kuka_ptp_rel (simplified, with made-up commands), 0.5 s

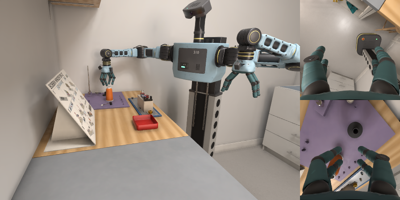R joints 98 101 -98 94 -91 90 -16, 345 -569 114, 0 2 -100, -99 -16 0, 37, tips 18 -26 131, 19 26 132, -19 26 131, -19 -27 131. L joints 96 103 -74 137 -74 106 -54, 285 359 219, 0 0 -100, 0 -100 0, 112, tips 19 66 131, 19 -66 131, -19 -66 131, -19 66 131. Torso joints 678. Base. Camera 1116 621 406, -69 -66 -29, -70 72 2

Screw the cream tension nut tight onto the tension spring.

R: PTP_REL {A1 -6.89, A2 -11.90, A3 -3.48, A4 -30.02, A5 7.68, A6 -8.56, A7 -25.41}
R: GRIP(36.2)
L: PTP_REL {A1 0.01, A2 0.05, A3 0.00, A4 0.00, A5 0.01, A6 0.00, A7 -0.04}
